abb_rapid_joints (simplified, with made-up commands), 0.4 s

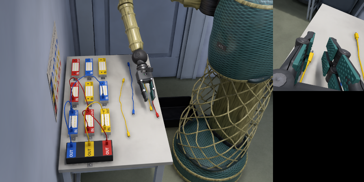R joints 94 62 53 128 13 2 57, 582 -89 76, 31 83 -47, 94 -35 -1, 26. Torso joints 714. Camera 1385 810 1219, -46 -58 -68, -81 59 4
MoveAbsJ [93.6,61.9,52.8,128.3,12.7,1.6,57.2], v10, fine, tool0;
g_MoveTo 26.0;
Set_torso [713.8];

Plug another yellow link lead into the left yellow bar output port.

MoveAbsJ [75.6,65.0,70.0,130.1,6.9,8.0,58.7], v200, fine, tool0;
